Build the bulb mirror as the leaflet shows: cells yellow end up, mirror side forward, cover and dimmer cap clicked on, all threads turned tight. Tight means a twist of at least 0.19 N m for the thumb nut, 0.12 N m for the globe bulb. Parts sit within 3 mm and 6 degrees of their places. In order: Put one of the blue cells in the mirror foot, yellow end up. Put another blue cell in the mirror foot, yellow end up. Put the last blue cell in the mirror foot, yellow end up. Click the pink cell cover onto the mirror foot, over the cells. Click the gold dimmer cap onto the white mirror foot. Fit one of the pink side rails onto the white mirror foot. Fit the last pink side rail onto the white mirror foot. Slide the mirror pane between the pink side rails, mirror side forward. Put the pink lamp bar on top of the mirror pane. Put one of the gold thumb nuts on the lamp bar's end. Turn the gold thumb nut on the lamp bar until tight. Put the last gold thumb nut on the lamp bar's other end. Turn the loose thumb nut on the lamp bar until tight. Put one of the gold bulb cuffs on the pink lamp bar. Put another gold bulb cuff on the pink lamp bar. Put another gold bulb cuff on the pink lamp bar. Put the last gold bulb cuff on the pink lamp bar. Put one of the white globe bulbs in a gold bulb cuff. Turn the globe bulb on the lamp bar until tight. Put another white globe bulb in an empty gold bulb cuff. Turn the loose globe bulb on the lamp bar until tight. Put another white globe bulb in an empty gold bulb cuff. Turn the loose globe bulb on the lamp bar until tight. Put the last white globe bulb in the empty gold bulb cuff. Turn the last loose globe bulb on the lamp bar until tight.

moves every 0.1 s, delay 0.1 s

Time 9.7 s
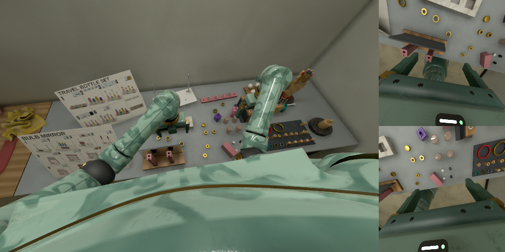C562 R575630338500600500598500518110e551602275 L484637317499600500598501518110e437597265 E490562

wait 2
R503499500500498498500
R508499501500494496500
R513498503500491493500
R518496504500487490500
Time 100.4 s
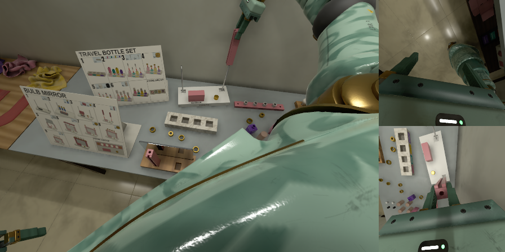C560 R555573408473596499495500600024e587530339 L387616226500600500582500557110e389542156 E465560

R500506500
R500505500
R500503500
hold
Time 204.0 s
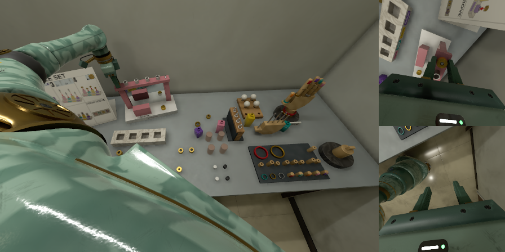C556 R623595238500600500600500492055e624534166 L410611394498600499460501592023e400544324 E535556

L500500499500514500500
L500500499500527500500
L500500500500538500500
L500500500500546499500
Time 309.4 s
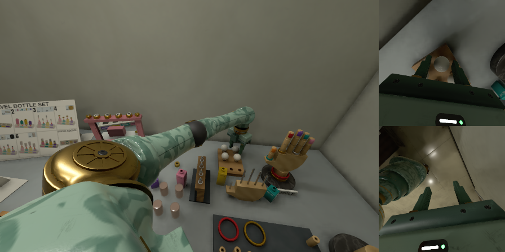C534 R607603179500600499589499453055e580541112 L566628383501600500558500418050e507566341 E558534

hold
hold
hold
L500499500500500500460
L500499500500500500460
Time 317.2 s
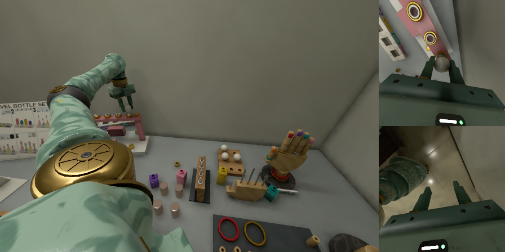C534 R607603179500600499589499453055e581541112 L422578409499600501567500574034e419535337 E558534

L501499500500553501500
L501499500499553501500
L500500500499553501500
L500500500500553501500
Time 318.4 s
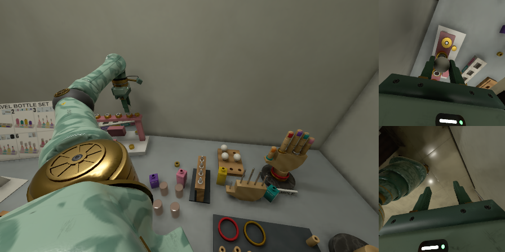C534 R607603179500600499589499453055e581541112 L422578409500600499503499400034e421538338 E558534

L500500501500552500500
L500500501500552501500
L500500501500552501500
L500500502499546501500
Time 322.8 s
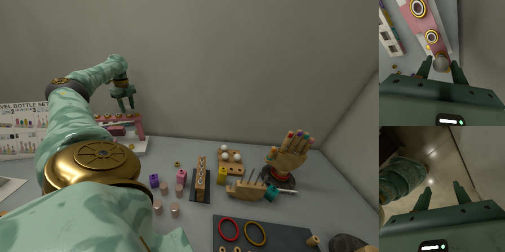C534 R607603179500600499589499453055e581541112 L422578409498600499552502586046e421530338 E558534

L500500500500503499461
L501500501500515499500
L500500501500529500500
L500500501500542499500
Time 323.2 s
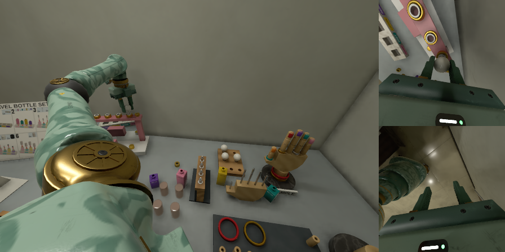C534 R607603179500600499589499453055e581541112 L422578409498600499564502577034e420530337 E558534

L500499501499550499500
L501499501499553500500
L501499500499554500500
L500499500499555500500
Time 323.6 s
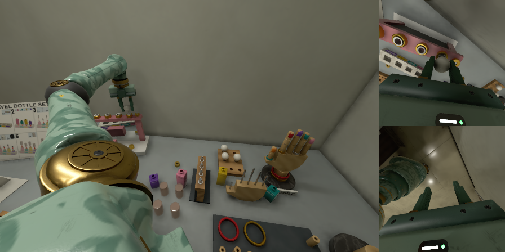C534 R607603179500600499589499453055e581541112 L422578409498600499599502514034e420532337 E558534

L500499500499554500500
L500499500499554500500
L500499500499554499500
L500499500499554499500
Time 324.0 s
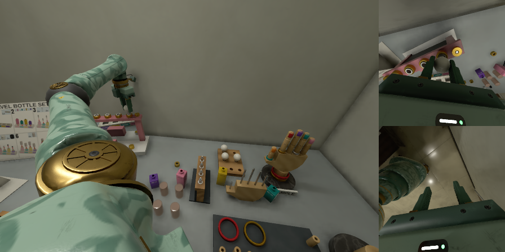C534 R607603179500600499589499453055e581541112 L422579408497600499578502437034e420533337 E558534

L500498500499554499500
L500498500498554499500
L500498499498554500500
L500498499499553500500
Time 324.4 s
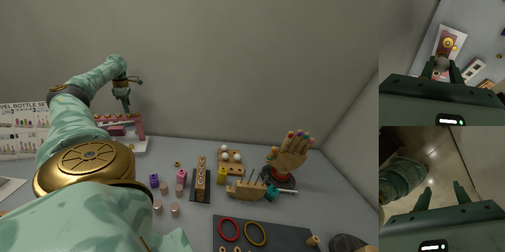C534 R607603179500600499589499453055e581541112 L422579408498600500508500400034e419534337 E558534

L500498499499553500500
L500498500499553500500
L500498500499552500500
L500498499499546500500
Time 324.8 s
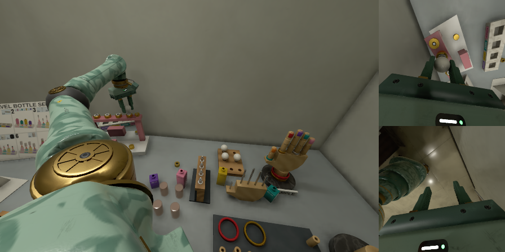C534 R607603179500600499589499453055e581541112 L422579408499600501434500425034e419536337 E558534

L500498499499536501500
L500498499499520501500
L500498499500507501500
hold
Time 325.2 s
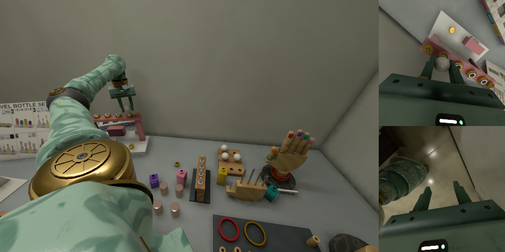C534 R607603179500600499589499453055e581541112 L422579408499600501408500460034e419536336 E558534

hold
L500498499499499501512
L500498499499496500500
L500498499500486500500
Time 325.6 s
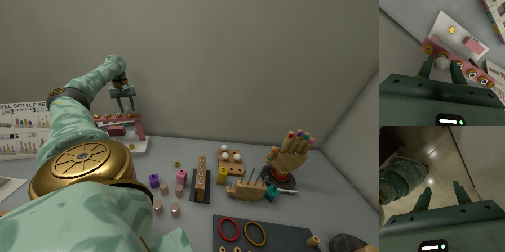C534 R607603179500600499589499453055e581541112 L422579408499600501409499459046e419536337 E558534

L499499500500473501500
L499500500500459500500
L500500500500449500500e501499500
L500500499501446500500
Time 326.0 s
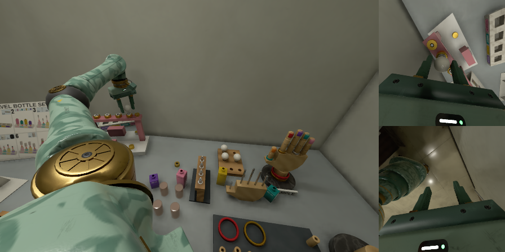C534 R607603179500600499589499453055e581541112 L422578408499600501438500422046e419535337 E558534

L500500500501446499500
L500500500500445499500
L500500500500445500500
L500500500501445500500
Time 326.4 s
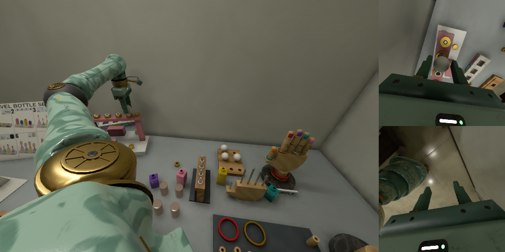C534 R607602179500600499589499453055e581541112 L422578408499600501516501401046e419533336 E558534

L500499499501445499500
L499499499500445499500e500498498
L500500499500445499500
L500500500500445499500
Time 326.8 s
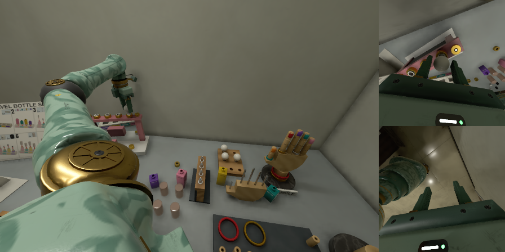C534 R607603179500600499589499453055e581541112 L422578408499600501583502445046e419531336 E558534

L499499500500445500500
L500500500501445500500
L500500499501445500500
L500500499501445499500
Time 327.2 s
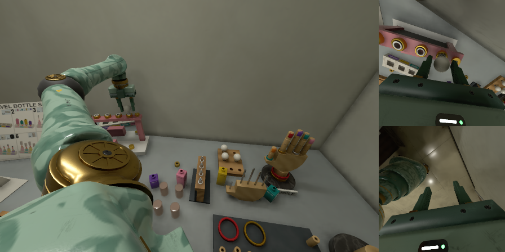C534 R607603179500600499589499453055e581541112 L422579408498600501597502525046e419528336 E558534

L499499500501447499500e501495500
L500499500500455499500
L500500500500466499500
L500500500500481500500
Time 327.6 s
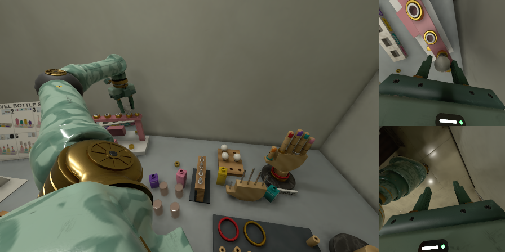C534 R607602179500600499589499453055e580541112 L422578408499600501556500583046e420525336 E558534

hold
L500500499500499500500
hold
L499499500
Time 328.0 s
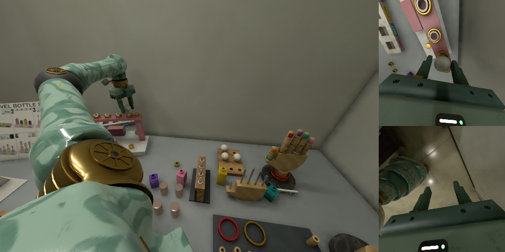C534 R607602179500600499589499453055e580541112 L422578408499600500546500589046e420524336 E558534

hold
hold
L500500500500500500460
L500500499500501500460
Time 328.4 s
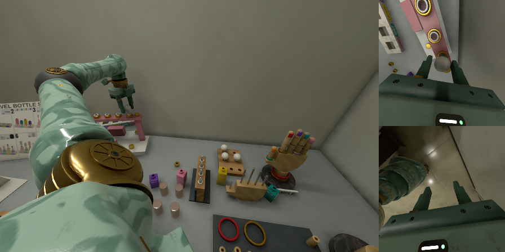C534 R607602179500600499589499453055e580541112 L422578408499600501546500589044e420524336 E558534

L500500499500504500465
L500500499500515500500
L500500499500529500500
L500499500500542500500
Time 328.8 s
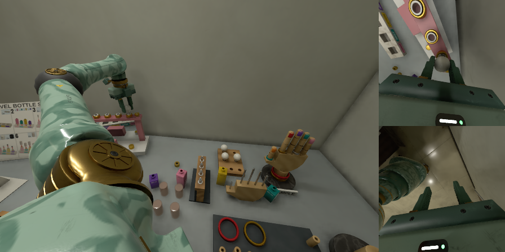C534 R607602179500600499589499453055e580541112 L422578408499600501560500580033e420524336 E558534

L500499500500551501500
L500499500500555501500
L500499500499554501500
L500499500499555501500
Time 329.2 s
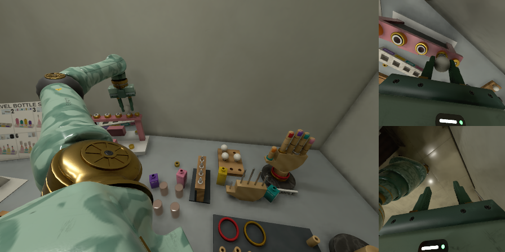C534 R607602179500600499589499453055e581541112 L422578408499600501599501517033e419527336 E558534

L500499500500555501500
L500498500500555500500
L500498500500555500500
L500498500500555500500
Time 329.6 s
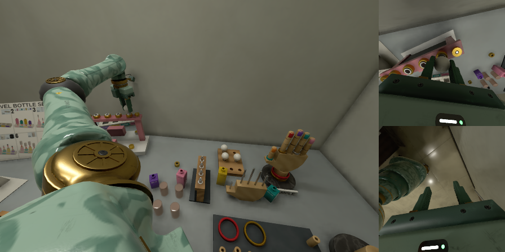C534 R607602179500600499589499453055e581541112 L422578408500600500579501439033e419530336 E558534

L501498499500555500500
L501498499500554501500
L501498499500555501500
L500498499500555501500
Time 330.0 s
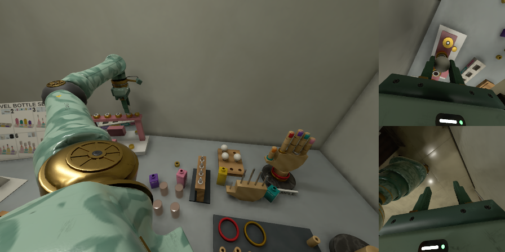C534 R607602178500600499589499453055e581541112 L422579408499600500509500400033e419532336 E558534

L500497499499555500500
L500497499499555501500
L500497499500554501500
L500497499499546501500
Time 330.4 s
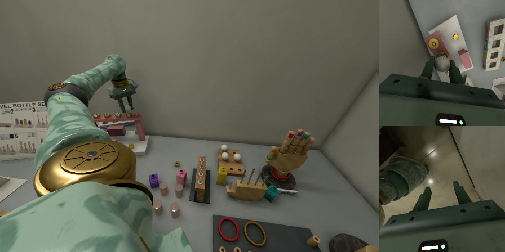C534 R607602178500600499589499453055e581541112 L422579408499600500432500426033e419534336 E558534

L500497499499536501500
L500497499500521501500
hold
hold
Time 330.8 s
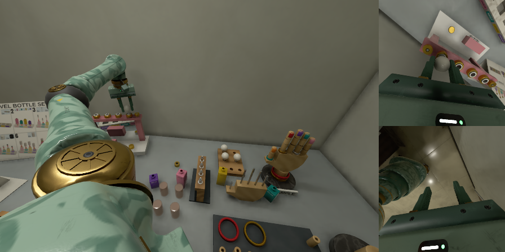C534 R607602178500600499589499453055e581541112 L422579408499600500407499463033e419535336 E558534

hold
L500497499500500500512
L500497499500497500500
L500499499500485501500
